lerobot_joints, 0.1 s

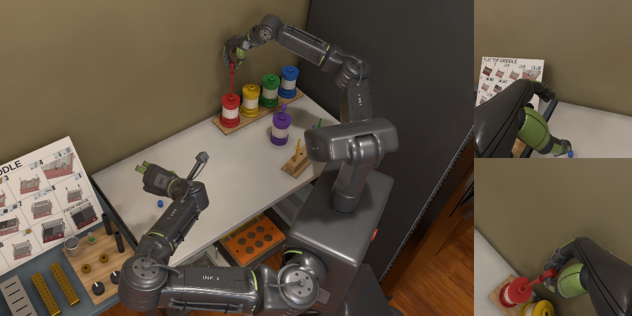R joints 112 68 -98 75 86 -64 16, 572 -488 1128, 6 2 -100, 99 -12 6, 8, tips 15 35 124, 24 58 125, 6 59 125, -10 42 56, -22 41 51. L joints 106 35 -110 121 27 -62 134, 531 19 1084, 39 -52 -76, -92 -25 -30, 80, tips 15 1 124, 23 -94 125, 6 -94 125, -10 -40 66, -22 -39 60. Torso joints 442. Base. Camera -28 694 2148, 28 -60 -75, -88 -48 5
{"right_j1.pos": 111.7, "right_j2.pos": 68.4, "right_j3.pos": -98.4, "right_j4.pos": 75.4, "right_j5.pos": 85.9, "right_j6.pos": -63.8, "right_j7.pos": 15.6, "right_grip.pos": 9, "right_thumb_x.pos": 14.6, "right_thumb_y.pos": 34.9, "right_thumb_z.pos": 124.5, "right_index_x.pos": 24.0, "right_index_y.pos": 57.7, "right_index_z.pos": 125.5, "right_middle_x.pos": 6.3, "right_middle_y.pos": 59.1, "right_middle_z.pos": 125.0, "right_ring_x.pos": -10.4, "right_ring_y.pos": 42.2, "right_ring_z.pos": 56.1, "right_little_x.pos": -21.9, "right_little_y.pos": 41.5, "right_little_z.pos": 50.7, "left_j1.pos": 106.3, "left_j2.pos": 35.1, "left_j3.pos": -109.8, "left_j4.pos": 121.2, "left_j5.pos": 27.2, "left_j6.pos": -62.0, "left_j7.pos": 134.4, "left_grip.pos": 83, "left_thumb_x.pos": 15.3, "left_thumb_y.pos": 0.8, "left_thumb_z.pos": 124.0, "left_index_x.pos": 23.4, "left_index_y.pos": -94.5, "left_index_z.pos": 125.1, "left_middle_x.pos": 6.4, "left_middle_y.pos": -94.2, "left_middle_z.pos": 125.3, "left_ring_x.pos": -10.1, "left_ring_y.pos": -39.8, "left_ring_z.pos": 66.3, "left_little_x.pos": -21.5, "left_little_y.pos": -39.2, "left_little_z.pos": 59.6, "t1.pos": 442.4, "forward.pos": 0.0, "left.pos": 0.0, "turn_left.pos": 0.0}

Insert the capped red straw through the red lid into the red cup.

{"right_j1.pos": 110.8, "right_j2.pos": 68.8, "right_j3.pos": -98.5, "right_j4.pos": 76.0, "right_j5.pos": 85.6, "right_j6.pos": -62.8, "right_j7.pos": 15.9, "right_grip.pos": 0, "right_thumb_x.pos": 16.2, "right_thumb_y.pos": 48.9, "right_thumb_z.pos": 120.2, "right_index_x.pos": 22.7, "right_index_y.pos": 50.3, "right_index_z.pos": 122.4, "right_middle_x.pos": 5.8, "right_middle_y.pos": 52.7, "right_middle_z.pos": 122.2, "right_ring_x.pos": -10.6, "right_ring_y.pos": 42.4, "right_ring_z.pos": 56.0, "right_little_x.pos": -21.6, "right_little_y.pos": 41.4, "right_little_z.pos": 50.6, "left_j1.pos": 106.3, "left_j2.pos": 35.0, "left_j3.pos": -109.8, "left_j4.pos": 121.2, "left_j5.pos": 27.2, "left_j6.pos": -62.0, "left_j7.pos": 134.4, "left_grip.pos": 84, "left_thumb_x.pos": 15.1, "left_thumb_y.pos": 1.2, "left_thumb_z.pos": 124.0, "left_index_x.pos": 23.5, "left_index_y.pos": -95.1, "left_index_z.pos": 125.4, "left_middle_x.pos": 6.3, "left_middle_y.pos": -95.0, "left_middle_z.pos": 124.9, "left_ring_x.pos": -10.0, "left_ring_y.pos": -39.8, "left_ring_z.pos": 65.7, "left_little_x.pos": -20.8, "left_little_y.pos": -39.3, "left_little_z.pos": 59.2, "t1.pos": 442.4, "forward.pos": 0.0, "left.pos": 0.0, "turn_left.pos": 0.0}
